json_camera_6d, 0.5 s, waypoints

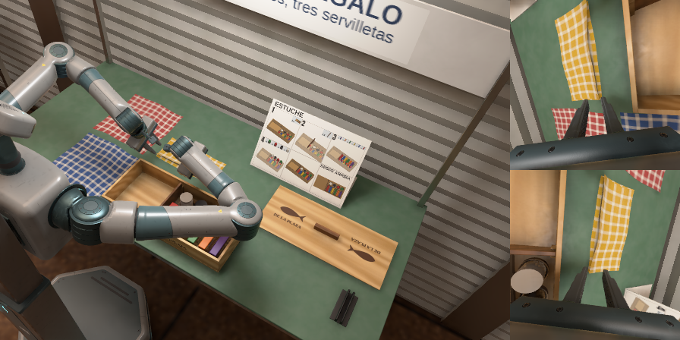R -207 8 1680, 13 31 94, 49 -85 21, 36. L -406 -93 1742, 13 31 94, -49 85 -21, 30. Base. Camera 1390, 8 -64 -77
{"right": {"position": [-0.207, 0.008, 1.680], "rotation": [-0.861, -0.437, 0.262, 0.492, -0.846, 0.205], "gripper": 0.036}, "left": {"position": [-0.406, -0.093, 1.742], "rotation": [0.860, 0.437, -0.263, -0.493, 0.845, -0.206], "gripper": 0.030}, "base": [0.000, 0.000, 0.000]}

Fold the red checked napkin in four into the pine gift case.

{"right": {"position": [-0.212, -0.019, 1.691], "rotation": [-0.656, -0.640, 0.399, 0.749, -0.617, 0.242], "gripper": 0.055}, "left": {"position": [-0.452, -0.180, 1.773], "rotation": [0.860, 0.437, -0.264, -0.493, 0.845, -0.206], "gripper": 0.030}, "base": [0.000, 0.000, 0.000]}
